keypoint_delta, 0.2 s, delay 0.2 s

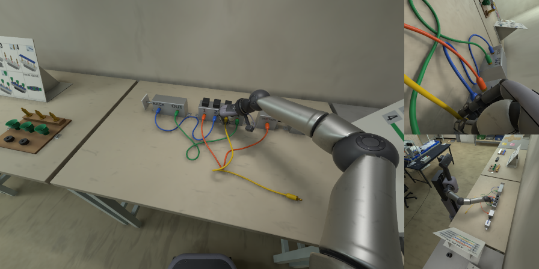R 98 489 500, 2 96 28, -95 -7 31, 5, tips 13 27 105, 19 41 105, 2 48 106, -8 36 47. Base. Head 0 49. Camera 1385, 0 75 66, 100 0 0

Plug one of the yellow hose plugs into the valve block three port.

R501492498528501490471497509t499489499i501521499m504515498r500497508 B500500500 E500500
